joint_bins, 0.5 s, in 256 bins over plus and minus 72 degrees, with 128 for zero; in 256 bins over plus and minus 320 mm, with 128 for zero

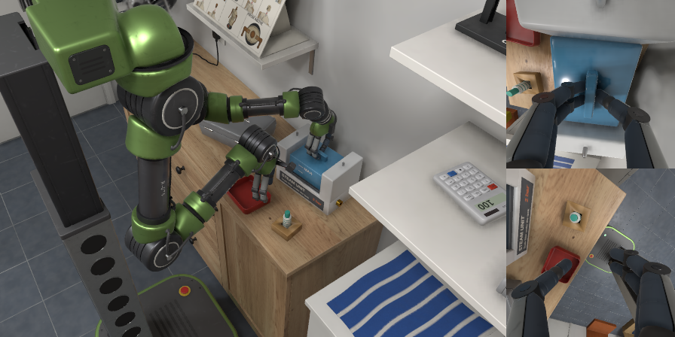R joints -11 -19 130 15 -77 156, 370 -140 198, -4 -3 -100, -81 -59 5, 55, tips 0 -37 145, 12 36 147, -12 36 147. L joints -32 31 63 -25 -67 -134, 621 -75 159, -6 -1 -100, 99 16 -6, 8, tips 0 12 145, 12 -13 146, -12 -13 146. Torso joints 761. Base. Camera -162 -921 1232, 38 60 -71, 84 -55 -2

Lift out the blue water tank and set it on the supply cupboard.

128 128 128 128 128 128 113 128 128 128 128 128 128 128 128 128 128 129 145 130 112 120 0 128 127 127 128 130 127 128 130 127 128 128 128 128
